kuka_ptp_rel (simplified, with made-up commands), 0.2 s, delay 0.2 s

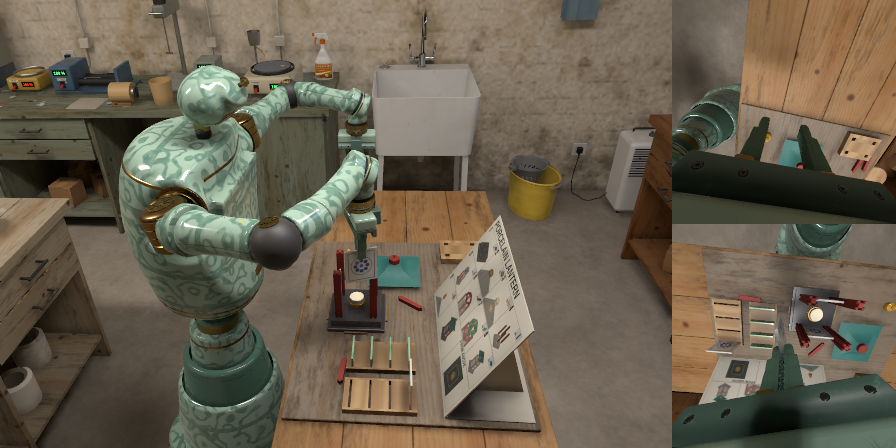R joints 110 32 -93 105 138 -111 86, 445 -118 1102, 1 0 -100, -38 93 0, 3. L joints 109 81 -95 120 134 -117 -8, 375 388 1067, 0 1 -100, 100 7 0, 40. Torso joints 353. Base. Camera 581 -1159 1839, -15 83 -53, 99 15 -4

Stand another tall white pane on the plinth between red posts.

R: PTP_REL {A1 -0.40, A2 -1.48, A3 -0.96, A4 0.59, A5 -1.74, A6 2.38, A7 4.05}
R: GRIP(0.4)
